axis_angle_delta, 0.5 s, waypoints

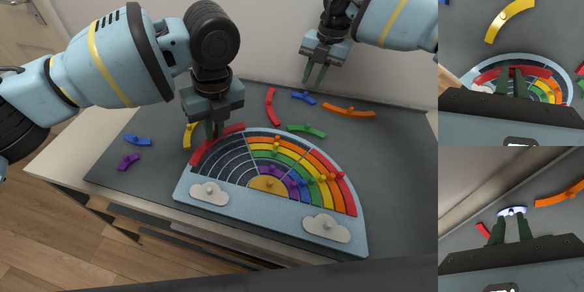R 672 -315 75, 0 0 -100, -67 -75 0, 24. L 491 -20 83, 0 -1 -100, 32 -95 1, 11. Base. Head -5 53. Camera 196 -6 421, 60 -5 -79, -9 -100 0

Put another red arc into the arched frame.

right position: -0.2 0.3 -3.0; rotation: 0.34 -0.37 0.86 0.4
left position: 0.2 0.0 -2.7; gripper: 0.0
base: 0.0 0.0 0.0
